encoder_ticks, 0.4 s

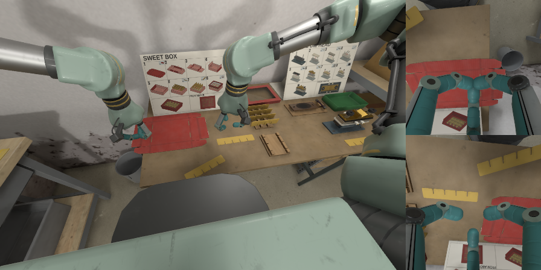R joints 124 34 -125 122 130 -77 32, 411 -160 1008, 0 0 -100, 43 90 0, 33, tips 0 -25 132, 21 12 133, -21 12 132. L joints 124 33 -124 121 130 -76 32, 414 158 1007, 0 0 -100, -42 91 0, 0, tips 0 8 134, 6 -4 135, -7 -3 134. Torso joints 368. Base. Head -10 53. Camera 99 -9 1394, 59 -10 -80, -17 -99 0
3461,2436,630,3432,3524,1175,2413,33,0,-25,132,21,12,133,-21,12,132,3455,2425,635,3425,3521,1178,2412,0,0,8,134,6,-4,135,-7,-3,134,368,0,0,2048,1936,2654

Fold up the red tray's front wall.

3461,2442,629,3434,3522,1175,2411,33,0,-24,132,21,12,132,-21,13,132,3456,2421,636,3424,3523,1178,2415,0,0,6,131,0,0,131,-1,0,131,368,5,73,2045,1936,2654
